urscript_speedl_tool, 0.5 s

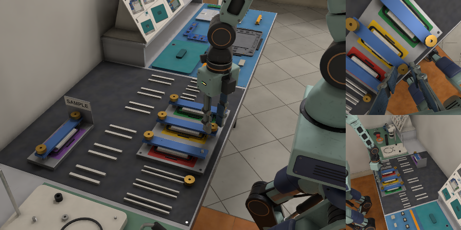R 116 628 766, 0 100 0, 80 0 60, 35. Base. Camera 1477, 0 62 79, 100 0 0

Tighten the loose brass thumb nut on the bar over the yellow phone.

speedl(in_tool([0.001, -0.001, 0.000, 0.00, 0.00, 0.05]), a=5)
rq_move(221)
set_base([0.000, 0.000, 0.000])
